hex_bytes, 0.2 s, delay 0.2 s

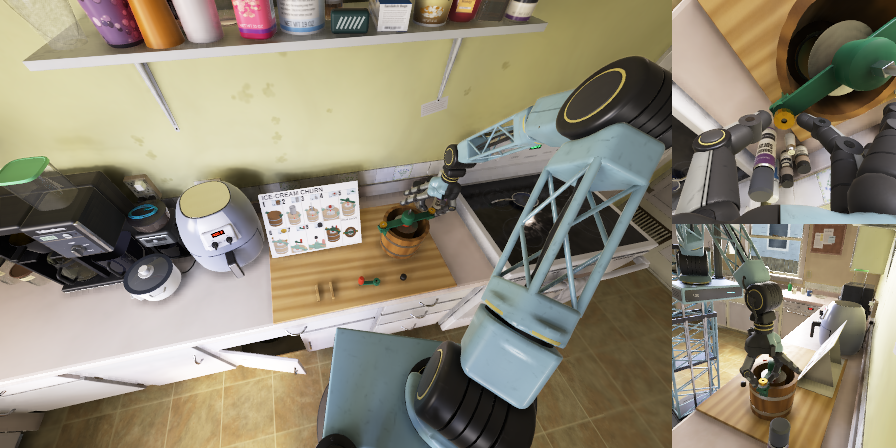R 407 808 688, -2 100 2, -92 -3 39, 34, tips 0 -29 175, 30 125 157, 0 28 178, -30 125 157. Camera 1027, 0 80 60, 100 0 0

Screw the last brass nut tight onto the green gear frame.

8008008008027FF82CD4C80083380E8008008008007B57FF800800800
